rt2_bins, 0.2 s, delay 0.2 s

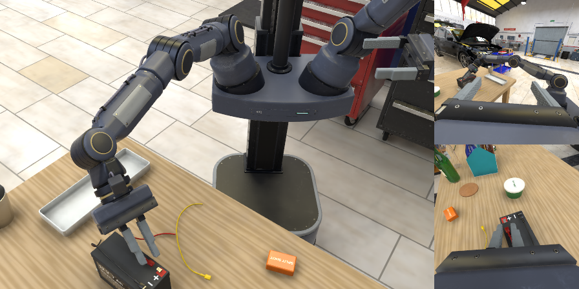R 783 -329 117, 58 47 -67, 63 -78 -1, 17. L 454 121 353, -4 -100 -7, -100 4 0, 110. Camera 1191 -189 779, -74 -2 -68, -3 100 0

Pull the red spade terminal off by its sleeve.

0 129 129 126 128 128 128 215 128 128 128 128 128 128 0
